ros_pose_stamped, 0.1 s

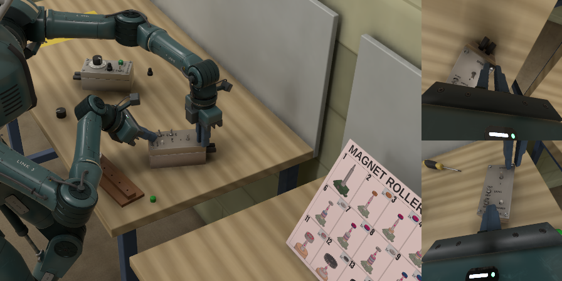R 432 80 82, 64 40 -66, 53 -85 0, 0. L 570 82 81, 0 0 -100, 60 -80 0, 13. Base. Camera 687 -1362 1247, -5 78 -63, 100 8 2
right_pose: {position: {x: 0.4323, y: 0.0801, z: 0.0823}, orientation: {x: -0.875, y: -0.251, z: -0.399, w: 0.114}}
right_gripper: {position: 0.0000}
left_pose: {position: {x: 0.5700, y: 0.0819, z: 0.0810}, orientation: {x: 0.949, y: 0.316, z: 0.000, w: 0.001}}
left_gripper: {position: 0.0127}
base: {forward: 0.0000, left: 0.0000, turn_left: 0.000}

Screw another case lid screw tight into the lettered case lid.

right_pose: {position: {x: 0.4325, y: 0.0788, z: 0.0735}, orientation: {x: -0.879, y: -0.251, z: -0.390, w: 0.110}}
right_gripper: {position: 0.0005}
left_pose: {position: {x: 0.5703, y: 0.0823, z: 0.0812}, orientation: {x: 0.844, y: 0.536, z: 0.001, w: 0.001}}
base: {forward: 0.0000, left: -0.0002, turn_left: 0.000}
